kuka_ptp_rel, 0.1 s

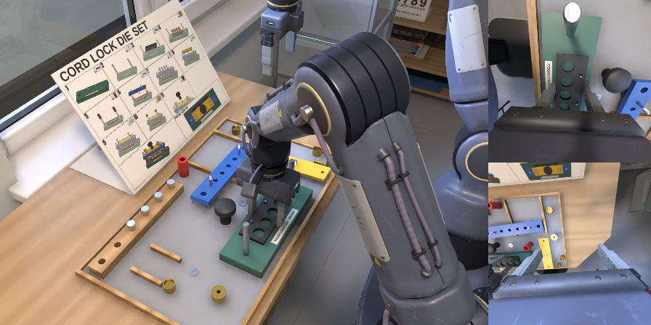R joints -1 27 -5 71 -18 82 -1, 522 -307 211, 0 0 -100, 0 -100 0, 110. L joints -37 42 -6 103 -18 47 135, 401 -6 45, 0 0 -100, 100 -2 0, 53. Torso joints 425. Base. Camera 147 561 740, 35 -65 -67, -88 -47 0

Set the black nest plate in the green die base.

L: GRIP(64.4)
